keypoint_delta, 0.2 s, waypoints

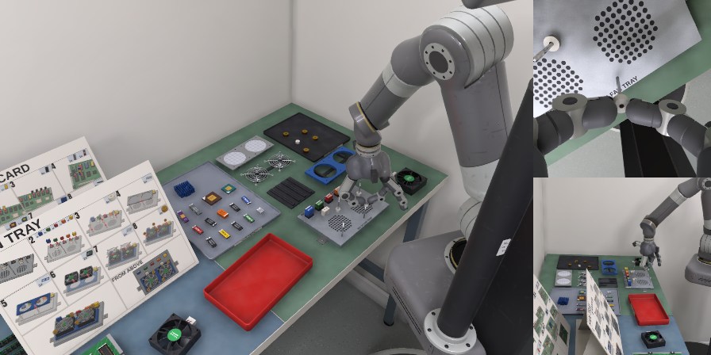R 256 812 885, 9 100 -2, 99 -9 11, 6, tips 0 -16 158, 30 95 176, 0 13 161, -30 95 176. Base. Camera 885, -2 63 78, 100 3 0

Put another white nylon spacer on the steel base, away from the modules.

R500501500506499501494501499t500505497i500500500m500491495r500501499 B500500500
